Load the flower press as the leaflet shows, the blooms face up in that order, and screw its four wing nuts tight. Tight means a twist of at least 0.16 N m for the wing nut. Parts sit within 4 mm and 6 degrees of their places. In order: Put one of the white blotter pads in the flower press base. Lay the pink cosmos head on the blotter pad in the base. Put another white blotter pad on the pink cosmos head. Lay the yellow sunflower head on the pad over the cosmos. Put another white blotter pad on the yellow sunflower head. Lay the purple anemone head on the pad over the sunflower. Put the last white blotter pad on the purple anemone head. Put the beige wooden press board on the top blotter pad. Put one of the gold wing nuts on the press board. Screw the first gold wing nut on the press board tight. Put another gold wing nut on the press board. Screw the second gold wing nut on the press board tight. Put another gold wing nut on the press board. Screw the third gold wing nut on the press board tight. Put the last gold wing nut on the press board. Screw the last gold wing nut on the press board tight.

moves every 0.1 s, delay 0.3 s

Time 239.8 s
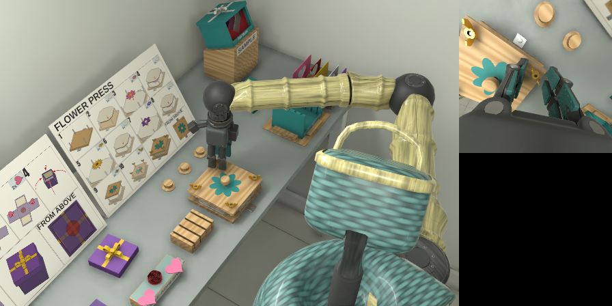C546 R495816555498600504505496600040e617756551

R499501500499451499500
R499499500500450500500e499502500
R499498499500449500500
R500499499500449499500
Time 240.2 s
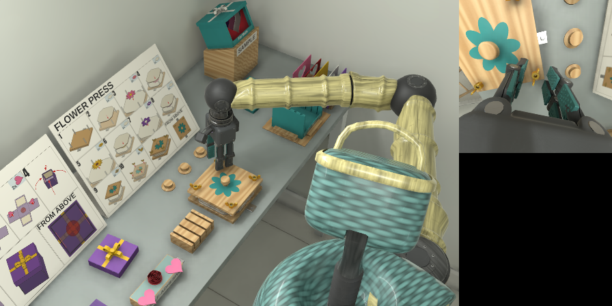C546 R495816555497600501437497578040e617757551

R500499500500449499500e495502501
R500501499500449499500
R499501500501449499500
R499500500501449500500e497500500
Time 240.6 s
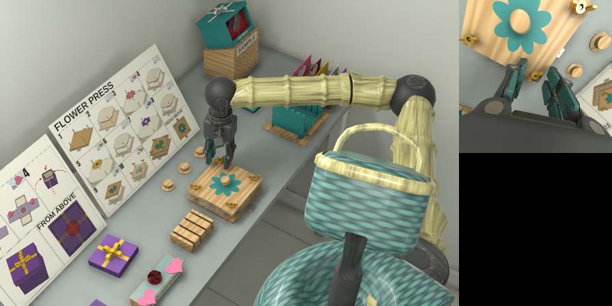C546 R495816555497600499402498522040e616757551

R499499499501448500500
R501499499501449500500
R500498500501449500500e499501501
R500500499500454499500
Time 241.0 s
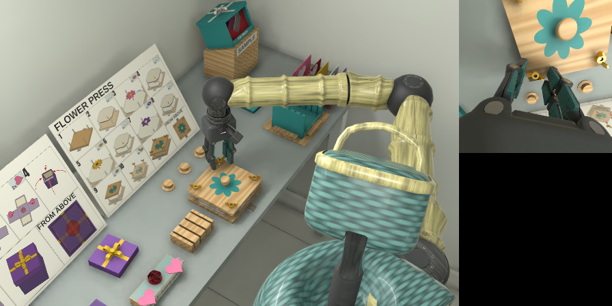C546 R495816555499600499415499448040e615758552

R499501500500472500500
hold
hold
hold
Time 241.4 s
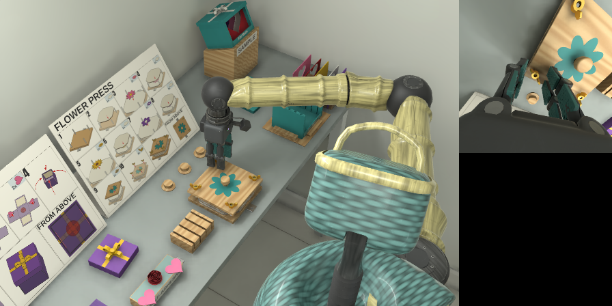C546 R495816555500600499472500404040e615758552

R500499499500500500460
hold
hold
hold
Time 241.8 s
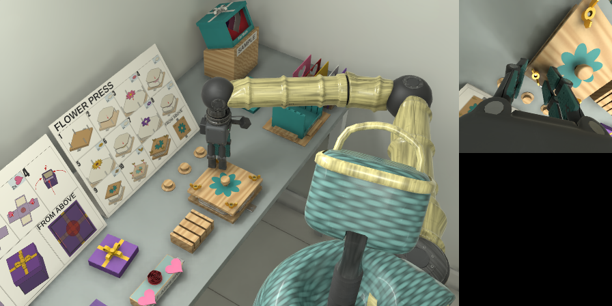C546 R495816555500600500480500402040e615758552

hold
hold
R500500500500505499500
R500500500500524499500
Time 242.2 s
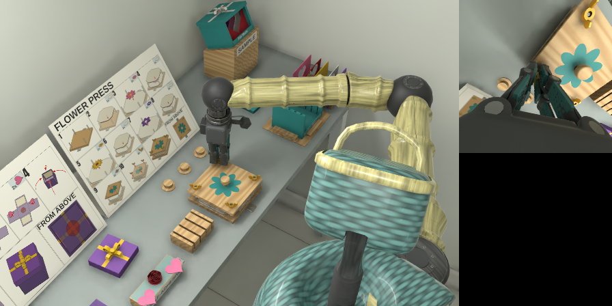C546 R495816555500600500481500402008e615758552

R500500500501542500500e499502500
R500500500501550500500
R500500500500551500500
R500500500500551499500e500498500
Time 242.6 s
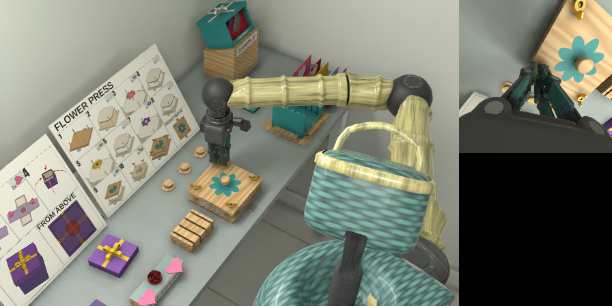C546 R495816555500600500458500409008e615758552

R500500500500551499500
R500500499501552500500e499500500
R500500499501552500500
R500500500500551500500
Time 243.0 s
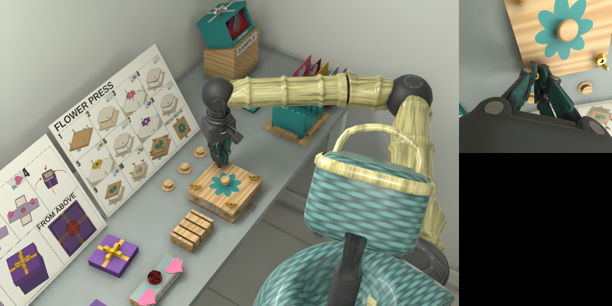C546 R495816555500600499407500464008e615758552

R500500500500551499500e500499500
R499500500500551499500
R499500500501552500500e500499500
R500500499501552500500
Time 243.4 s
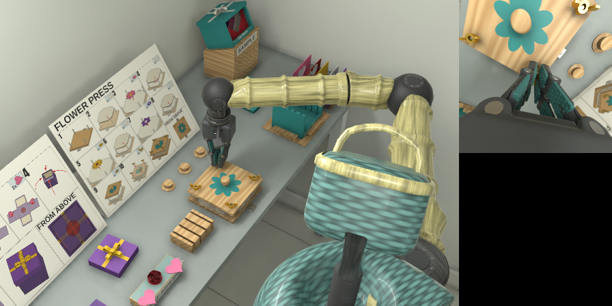C546 R495816555500600500408500539008e615757552

R500500500500551499500e500499500
R500500500500551499500
R499500500501551499500e499501501
R499500500501552499500
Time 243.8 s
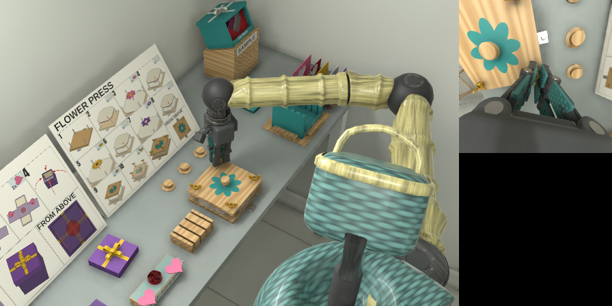C546 R495816555500600499470501595008e615756552

R499500500501552500500
R500500500500551500500e500500499
R500500500500551500500
R500500500501551499500
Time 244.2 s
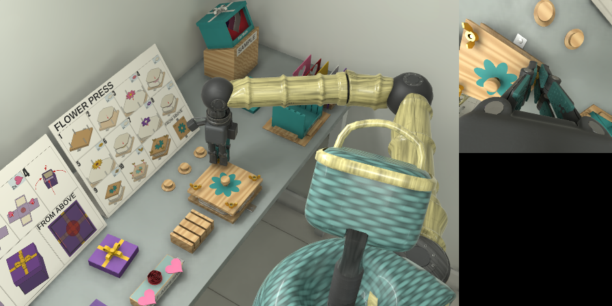C546 R495816555500600500536500593008e615756552

R499500500501551499500e498499501
R499500500501552500500
R500500500500552500500
R500500500500551500500e500499499
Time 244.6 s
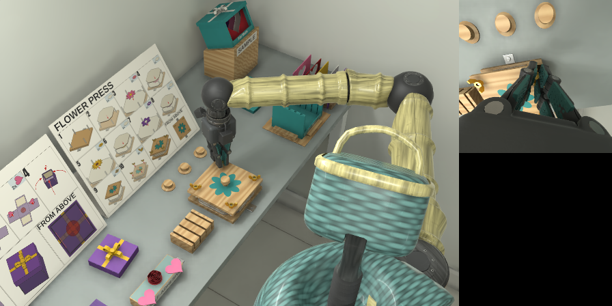C546 R495816555501600500594500533008e615756552

R500500500501551500500
R500500500501552500500e499500500
R500500500501552499500
R499500500501551499500
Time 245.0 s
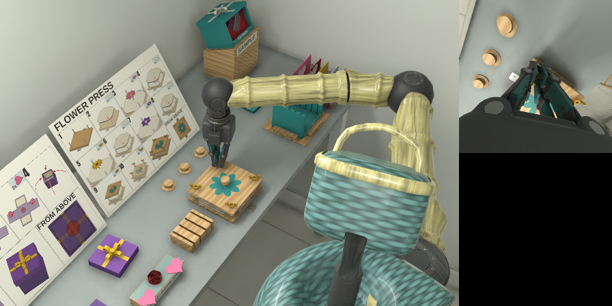C546 R495816555500600499594500467008e615755551

R500500500501545500500e498500500
R500500500500526500500
hold
hold
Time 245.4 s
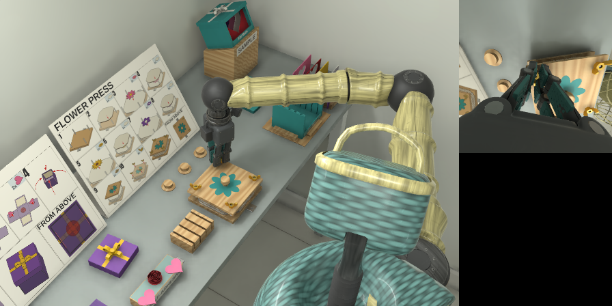C546 R495816555500600500545500411008e615754551

R499500500500499499532
hold
R500500499500499500500
R500499499500495500500
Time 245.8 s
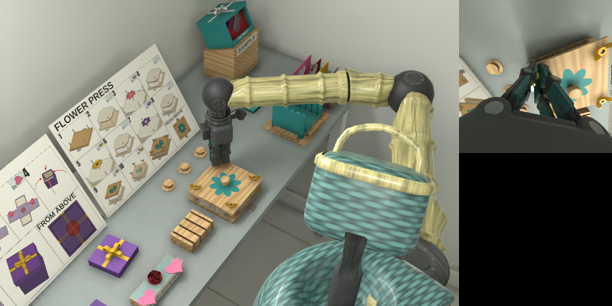C546 R495816555500600499532500405008e615754551

R500499499500478500500
R499500500500459500500
R500500500500450500500e501502500
R500499500500449500500
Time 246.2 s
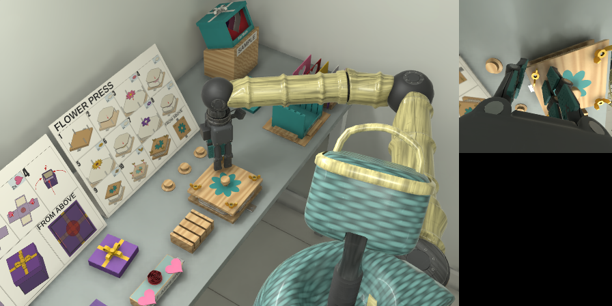C546 R495816555500600499539499408040e615754551

R500500499500449500500e501502500
R499500499500449500500
R500500499499449500500e501503500
R500499500499449500500
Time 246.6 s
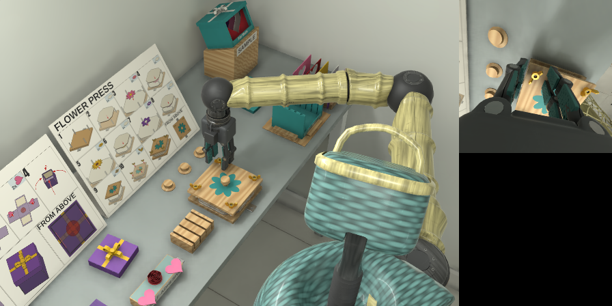C546 R495816555500600500591499458040e615754551

R500500500500449500500e502503500
R499500500500449500500
R500500499500449500500
R500499499499449500500e502502500
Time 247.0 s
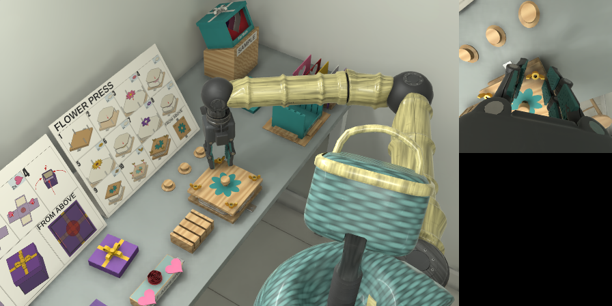C546 R495816555501600500595500532040e615755551

R500500499499449500500
R499500500500449500500e501503500
R499500500500449500500
R500499500499449500500
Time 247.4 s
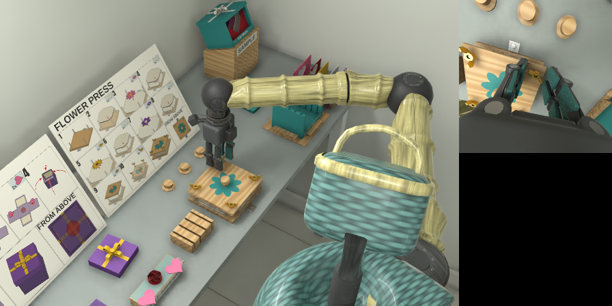C546 R495816554501600500545500589040e615756552

R500499500499449500500e501503501
R500500499500449500500
R500501499500449500500
R500501499500449500500e499504500
